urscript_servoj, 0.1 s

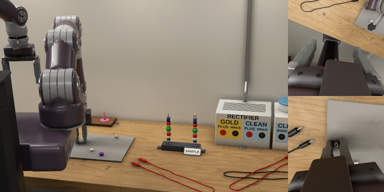R joints -3 54 19 87 0 19 0, 476 -165 21, 1 0 -100, 6 -100 0, 20. L joints -34 2 25 99 0 54 34, 351 -3 316, 0 0 -100, 0 -100 0, 94. Torso joints 821. Base. Camera -1230 -461 823, 94 2 -34, 1 -100 -3
servoj([-0.0576, 0.9492, 0.3285, 1.5249, -0.0006, 0.3307, -0.0020]) # right
rq_move(199) # right
servoj([-0.5859, 0.0297, 0.4295, 1.7325, -0.0010, 0.9506, 0.5864]) # left
rq_move(0) # left
set_torso([0.821])
set_base([0.000, 0.000, 0.0000])

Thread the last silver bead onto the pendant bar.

servoj([-0.0571, 0.9505, 0.3274, 1.5229, 0.0009, 0.3340, -0.0039]) # right
rq_move(208) # right
set_base([0.000, 0.000, 0.0001])
